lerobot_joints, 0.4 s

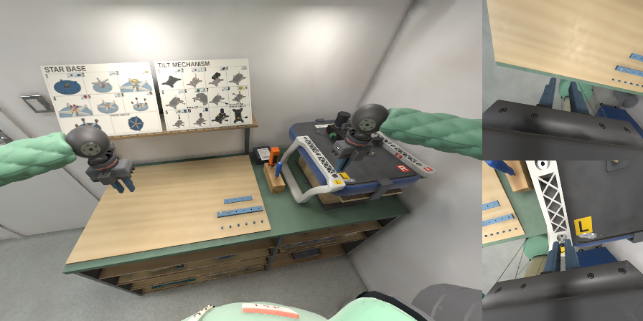R joints 111 83 -115 132 89 -85 44, 535 -431 1086, -1 0 -100, 6 -100 0, 10. L joints 84 78 -89 134 85 -87 60, 536 370 1059, 0 0 -100, 6 -100 0, 26. Torso joints 768. Base. Head -6 43. Camera 142 -8 1533, 72 -7 -69, -10 -100 0
{"right_j1.pos": 110.7, "right_j2.pos": 83.3, "right_j3.pos": -114.5, "right_j4.pos": 131.6, "right_j5.pos": 89.1, "right_j6.pos": -85.4, "right_j7.pos": 44.3, "right_grip.pos": 9, "left_j1.pos": 83.6, "left_j2.pos": 77.7, "left_j3.pos": -89.4, "left_j4.pos": 133.8, "left_j5.pos": 84.8, "left_j6.pos": -86.8, "left_j7.pos": 59.8, "left_grip.pos": 24, "t1.pos": 768.4, "forward.pos": 0.0, "left.pos": 0.0, "turn_left.pos": 0.0, "pan.pos": -5.7, "tilt.pos": 42.9}

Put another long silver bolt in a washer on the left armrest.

{"right_j1.pos": 110.6, "right_j2.pos": 83.2, "right_j3.pos": -114.5, "right_j4.pos": 131.8, "right_j5.pos": 89.0, "right_j6.pos": -85.4, "right_j7.pos": 44.5, "right_grip.pos": 0, "left_j1.pos": 83.6, "left_j2.pos": 77.7, "left_j3.pos": -89.4, "left_j4.pos": 133.8, "left_j5.pos": 84.8, "left_j6.pos": -86.8, "left_j7.pos": 59.8, "left_grip.pos": 24, "t1.pos": 768.5, "forward.pos": 0.0, "left.pos": 0.0, "turn_left.pos": 0.0, "pan.pos": -5.7, "tilt.pos": 42.9}
